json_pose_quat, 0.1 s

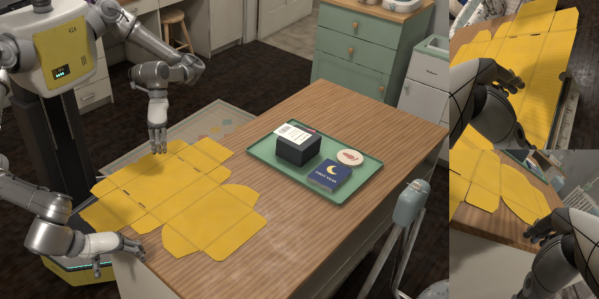R 753 -418 859, 12 14 -98, 52 84 18, 104, tips 9 -10 133, 25 112 135, 6 113 136, -11 113 131. L 508 22 902, -6 11 -99, -61 78 13, 104, tips 9 10 133, 25 -112 135, 6 -112 135, -11 -113 131. Base. Camera 1418 -856 1822, -45 64 -62, 82 57 -1
{"right": {"position": [0.753, -0.418, 0.859], "rotation": [0.039, 0.272, 0.958, 0.085], "gripper": 0.104, "thumb": [0.009, -0.010, 0.133], "index": [0.025, 0.112, 0.135], "middle": [0.006, 0.113, 0.136], "ring": [-0.011, 0.113, 0.131]}, "left": {"position": [0.508, 0.022, 0.902], "rotation": [0.012, 0.322, -0.944, -0.064], "gripper": 0.104, "thumb": [0.009, 0.010, 0.133], "index": [0.025, -0.112, 0.135], "middle": [0.006, -0.112, 0.135], "ring": [-0.011, -0.113, 0.131]}, "base": [0.000, 0.000, 0.000]}

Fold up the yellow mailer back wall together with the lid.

{"right": {"position": [0.753, -0.420, 0.859], "rotation": [0.041, 0.271, 0.958, 0.083]}, "left": {"position": [0.481, 0.005, 0.902], "rotation": [0.021, 0.305, -0.950, -0.068]}}
